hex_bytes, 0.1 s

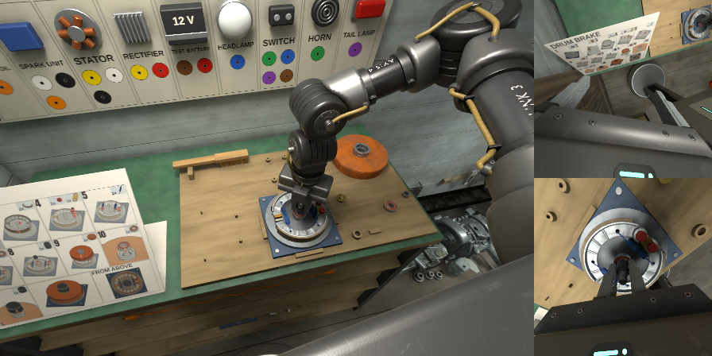R 84 546 358, 0 100 0, 92 0 -39, 20. L -426 134 123, 9 97 20, 96 -4 -26, 110. Base. Head -18 50. Camera 630, 0 77 64, 100 0 0

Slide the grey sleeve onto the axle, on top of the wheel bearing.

8067FE80D800800800FFF800800800800800800000800800800800800
